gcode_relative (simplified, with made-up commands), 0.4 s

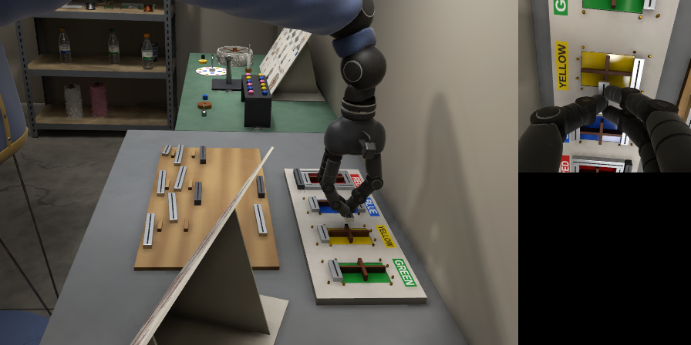R 938 -87 69, 1 1 -100, -98 -21 -1, 0, tips 0 -9 176, 15 8 178, -15 8 178. Base. Camera 854 -1009 561, -9 90 -43, 99 12 4

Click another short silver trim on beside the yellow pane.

G91 G1 X46.2 Y-21.4 Z-7.9 A0.0 B0.1 C-0.7 S0.0
